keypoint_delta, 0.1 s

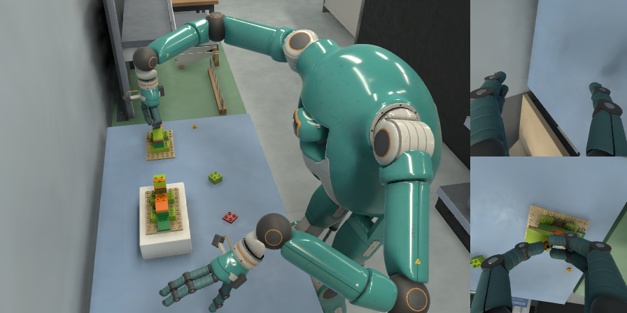R -271 800 1165, -1 100 0, -47 0 88, 5, tips 0 -14 130, 12 7 131, -12 9 131. L -91 801 509, -71 65 -25, 58 76 30, 126, tips 0 75 145, 12 -74 147, -12 -74 147. Base. Camera 907, 0 63 78, 100 0 0

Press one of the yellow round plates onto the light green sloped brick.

R499505501498499504502499494t500503498i500498499m500497499 L500500500
